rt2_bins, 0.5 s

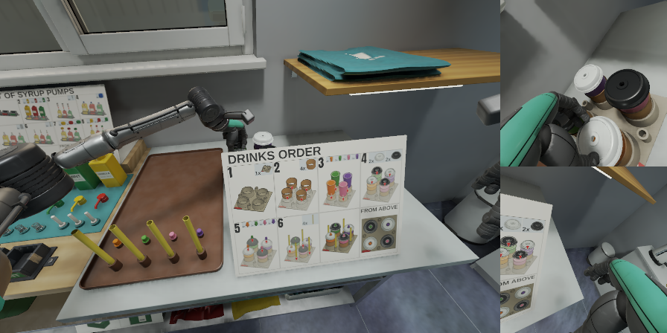R 424 -285 236, 0 0 -100, 89 -46 0, 96, tips 15 -12 123, 21 106 124, 4 106 125, -13 107 122, -28 104 102. L 617 211 143, 2 -1 -100, -99 12 -2, 45, tips 14 -16 124, 24 -77 126, 6 -77 125, -10 -40 66, -21 -39 59. Base. Camera 148 23 485, 74 23 -64, 27 -96 -4

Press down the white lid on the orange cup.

0 128 128 128 128 128 128 0 128 128 128 128 128 128 128 128 128 128 128 128 128 128 128 129 129 120 128 128 128 141 129 127 128 128 129 127 128 129 128 128 128 128 128 128 128 128 128 128
